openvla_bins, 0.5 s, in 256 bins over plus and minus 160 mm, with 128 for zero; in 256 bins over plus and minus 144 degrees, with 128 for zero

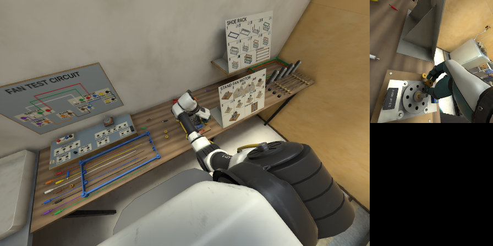R 114 -20 818, 0 58 82, 100 -6 4, 17, tips 15 31 125, 24 63 126, 6 63 126, -10 40 66, -21 39 59. Base. Head -29 55. Camera 1553, 0 -57 -82

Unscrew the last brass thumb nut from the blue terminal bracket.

129 128 127 128 97 84 0 129 142 124 126 120 125 127 119 125 128 128 124 129 129 125 128 128 128 128 128
